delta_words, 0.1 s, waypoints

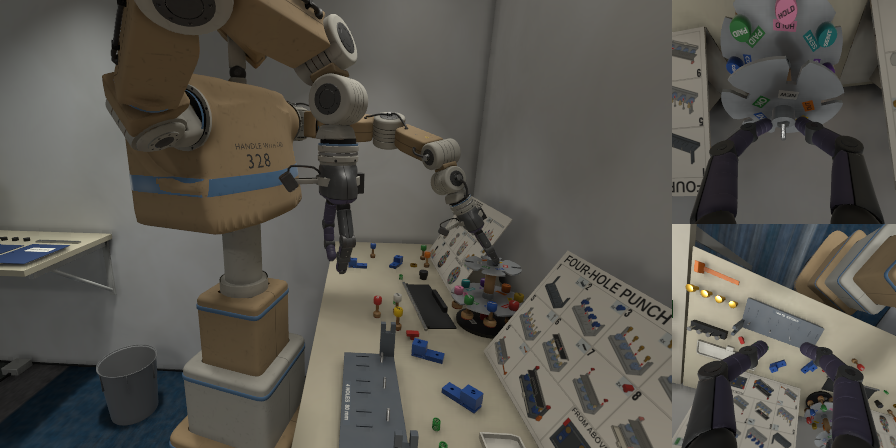R 4 194 526, 0 100 0, -28 0 96, 38, tips 0 -27 146, 0 27 147. L 418 314 875, 55 83 -9, 16 1 99, 26, tips 0 21 146, 0 -21 147. Base. Camera 1291, 0 26 97, 100 -1 0

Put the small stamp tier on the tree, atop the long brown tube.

R right 0 tipaway 0 open 1i500501500 L left 1 up 7 away 1 tipaway 0 open 9t500506500i500494500 B500500499
